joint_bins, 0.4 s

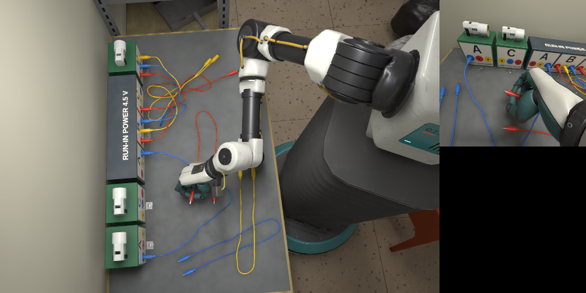R joints -40 39 119 -15 -63 128, 280 -440 75, 45 9 -89, 13 -99 -4, 0, tips 18 36 105, 19 56 107, 7 44 65, -10 41 58, -21 41 53. Torso joints 418. Base. Camera 390 -313 1094, -27 -10 -96, -35 94 0

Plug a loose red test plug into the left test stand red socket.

183 104 118 144 66 123 0 127 125 130 128 130 130 128 128 127 128 129 126 128 128 127 128 128 128 128
